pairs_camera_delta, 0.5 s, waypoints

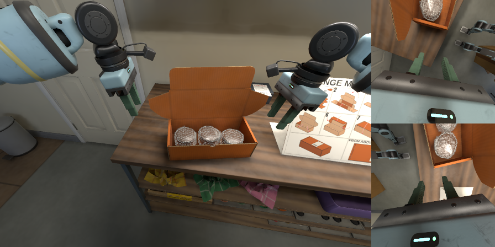R 272 -13 437, -14 73 67, -4 -68 73, 45. L -150 -52 436, 14 71 69, 5 69 -72, 45. Base. Camera 1318, 0 -72 -69

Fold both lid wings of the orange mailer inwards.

R: position x=+24 y=-32 z=+11 | L: position x=+5 y=-41 z=+32 rotation rx=-0.2 ry=-0.3 rz=-0.4
